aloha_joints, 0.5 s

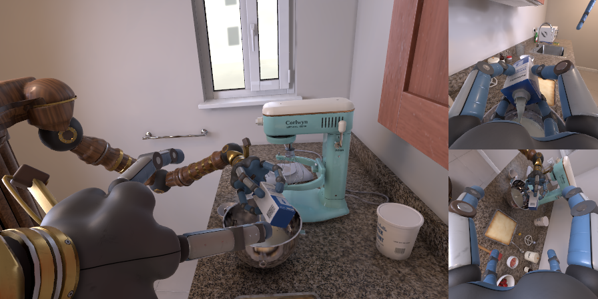R joints 59 67 -43 107 111 -93 48, 641 -253 1356, 18 81 -56, 98 -9 18, 195, tips 0 -110 179, 109 0 179, 0 109 179, -109 0 179. L joints 56 41 -62 106 -83 52 -91, 764 95 1183, 43 -90 -9, -61 -37 70, 53, tips 0 36 178, 36 -1 178, -1 -36 178, -36 -1 177. Torso joints 383. Camera 753 -508 1586, -15 91 -38, 99 12 -10
[0.971, 0.709, -1.087, 1.842, -1.450, 0.912, -1.594, 0.27, 0.000, 0.036, 0.178, 0.036, -0.001, 0.178, -0.001, -0.036, 0.178, -0.036, -0.001, 0.177, 1.028, 1.168, -0.756, 1.868, 1.940, -1.619, 0.845, 1.00, 0.000, -0.110, 0.179, 0.109, 0.000, 0.179, 0.000, 0.109, 0.179, -0.109, 0.000, 0.179, 0.383]

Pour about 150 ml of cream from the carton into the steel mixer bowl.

[0.963, 0.668, -1.065, 1.830, -1.401, 0.898, -1.656, 0.19, 0.000, 0.026, 0.173, 0.022, 0.001, 0.172, 0.000, -0.021, 0.172, -0.021, 0.000, 0.171, 1.028, 1.168, -0.756, 1.869, 1.940, -1.619, 0.845, 1.00, 0.000, -0.110, 0.179, 0.109, 0.000, 0.179, 0.000, 0.109, 0.179, -0.109, 0.000, 0.179, 0.384]
